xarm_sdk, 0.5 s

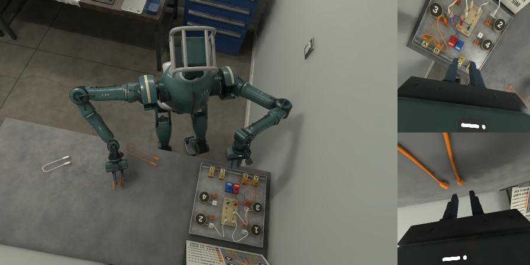R 401 -441 826, 82 -2 -57, 3 100 1, 27. L 487 147 1061, 34 -3 -94, -8 -100 0, 27. Base. Camera 753 -244 2203, -37 20 -91, 22 97 12
right.set_servo_cartesian([400.8, -440.7, 826.3, 179.5, 55.0, 178.1])
right.set_gripper_position(208)
left.set_servo_cartesian([487.4, 146.7, 1060.5, 179.7, -20.1, -4.7])
left.set_gripper_position(206)
base.move(0.0, 0.0, 0.0)

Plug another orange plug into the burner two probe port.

right.set_servo_cartesian([400.6, -441.6, 819.6, 179.5, 55.1, 178.2])
base.move(-0.1, -0.1, 0.0)
